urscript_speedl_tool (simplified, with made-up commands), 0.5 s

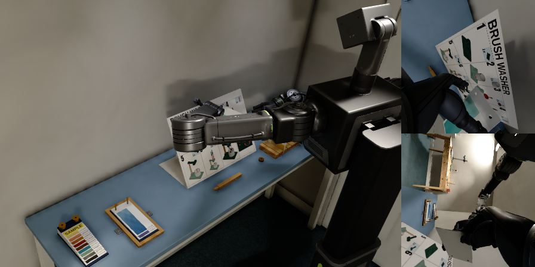R 259 875 1342, -89 45 2, -22 -40 -89, 0, tips 13 34 105, 20 43 106, 5 45 105, -8 36 47, -18 35 43. L 132 878 1342, 39 17 91, 25 -97 7, 81, tips 13 10 103, 20 -89 104, 6 -90 105, -8 -34 56, -18 -33 50. Base. Camera 1157, 5 58 81, 100 -8 0

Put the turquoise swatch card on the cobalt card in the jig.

right: speedl(in_tool([0.000, -0.001, -0.002, 0.00, 0.00, 0.00]), a=5)
right: rq_move(255)
right: set_thumb([0.000, 0.000, 0.000])
right: set_index([0.000, 0.000, 0.000])
right: set_middle([0.000, 0.000, 0.000])
right: set_ring([0.000, 0.000, 0.000])
right: set_little([0.000, 0.000, 0.000])
left: speedl(in_tool([-0.006, 0.002, 0.019, -0.07, 0.30, 0.02]), a=5)
left: rq_move(0)
left: set_thumb([0.000, 0.000, 0.000])
left: set_index([0.000, 0.000, 0.000])
left: set_middle([0.000, 0.000, 0.000])
left: set_ring([0.000, 0.000, 0.000])
left: set_little([0.000, 0.000, 0.000])
set_base([0.000, 0.000, 0.000])
